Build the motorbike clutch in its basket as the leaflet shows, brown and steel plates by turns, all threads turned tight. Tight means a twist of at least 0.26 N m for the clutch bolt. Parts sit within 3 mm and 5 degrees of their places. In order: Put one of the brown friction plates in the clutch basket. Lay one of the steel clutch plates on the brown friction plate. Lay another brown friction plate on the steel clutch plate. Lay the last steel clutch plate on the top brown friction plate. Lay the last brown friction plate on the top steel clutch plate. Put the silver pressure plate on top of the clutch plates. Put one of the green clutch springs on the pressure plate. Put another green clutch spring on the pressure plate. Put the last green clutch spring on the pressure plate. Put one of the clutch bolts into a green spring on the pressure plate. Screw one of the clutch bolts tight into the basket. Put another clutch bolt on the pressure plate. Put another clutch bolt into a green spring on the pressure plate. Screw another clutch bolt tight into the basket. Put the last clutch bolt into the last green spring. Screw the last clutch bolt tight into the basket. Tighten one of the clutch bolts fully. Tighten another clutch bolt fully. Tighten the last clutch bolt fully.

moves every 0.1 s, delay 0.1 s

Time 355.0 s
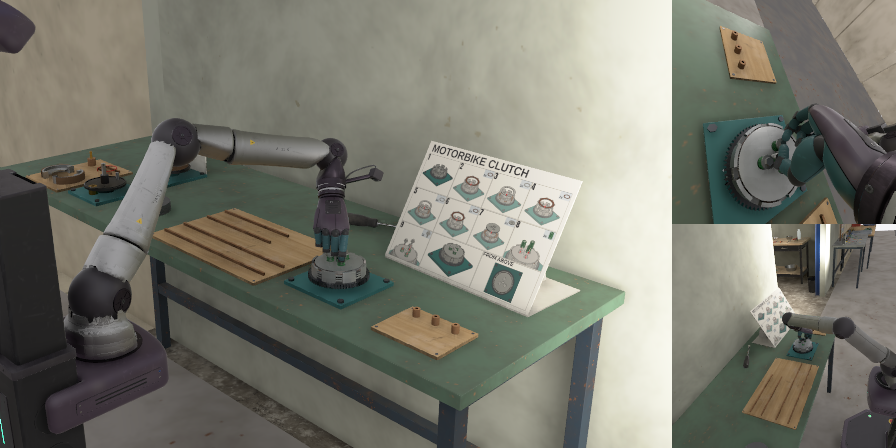C521 R502679668500600500505500400000t517536605i519556608m507545562r490542556l478542551e418611662

Rt500501500i500499500
Rt500498500i500502500
Rt500497501i500503500
Ri500502500
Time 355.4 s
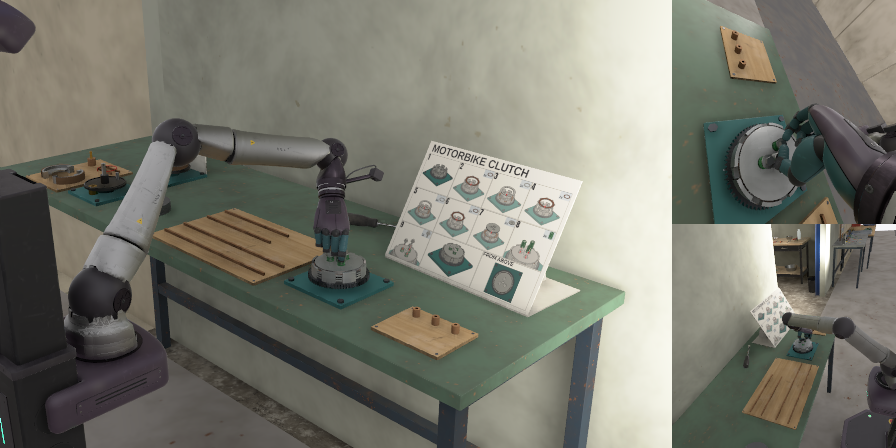C521 R502679668500600500505500400001t517535605i519557607m507545562r490542556l478542551e418611662

Rt500499500
R500501499500490500500
R501500499500468500500t500501499i500501501
R501499498500447500500
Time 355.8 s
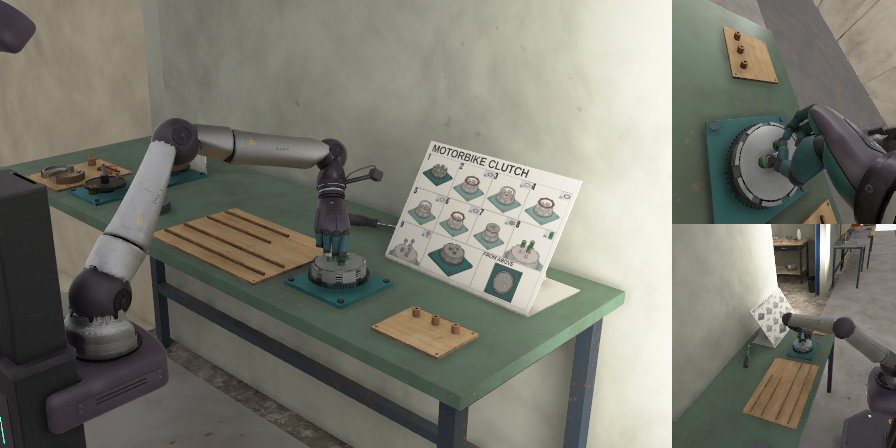C521 R502679669500600500510500400003t517533605i519558607m507545562r490542556l478542551e418611662

R501499498500432500500i500501502
R500500498500427499500
R500500499500425499500i500502500m500500501
R500501499500427499500t500500501
